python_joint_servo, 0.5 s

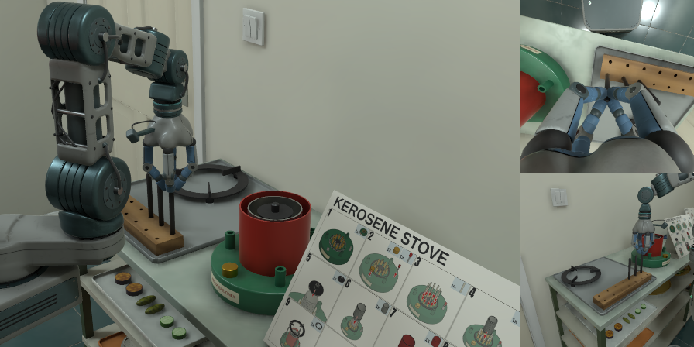R joints 47 -63 -6 126 0 60 -28, 435 -42 160, 0 0 -100, 72 70 0, 6, tips 0 -12 157, 12 0 157, 0 13 157, -13 0 157. Torso joints 577. Camera -439 -1031 752, 70 59 -40, 65 -76 2
arm.servo_j([0.812, -1.103, -0.111, 2.204, -0.003, 1.049, -0.480])
arm.gripper.move(0.006)
arm.move_thumb(0.000, -0.012, 0.157)
arm.move_index(0.012, 0.000, 0.157)
arm.move_middle(0.000, 0.013, 0.157)
arm.move_ring(-0.013, 0.000, 0.157)
torso.move(0.577)

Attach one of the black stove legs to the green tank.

arm.servo_j([0.791, -0.963, -0.075, 1.952, 0.018, 1.266, -0.434])
arm.gripper.move(0.000)
arm.move_thumb(0.000, 0.000, 0.150)
arm.move_index(-0.009, 0.000, 0.145)
arm.move_middle(0.000, -0.007, 0.145)
arm.move_ring(0.009, 0.000, 0.145)
